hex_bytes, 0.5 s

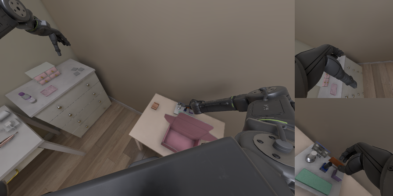R 354 696 417, 6 99 9, 42 -10 90, 14, tips 12 26 104, 20 53 105, 6 53 105, -8 33 55, -18 33 50. L -429 260 503, 0 100 0, 4 0 -100, 81, tips 13 10 103, 18 -89 104, 3 -90 105, -11 -90 102, -24 -88 86. Base. Head -15 54. Camera 1559, 0 81 59, 100 0 0

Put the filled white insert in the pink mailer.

8B26A885D77F82F7BAD3C8008008008008008008008008008008008008008008007FB802801800800800000800800800800800800800800800800800800800800800800800800800800
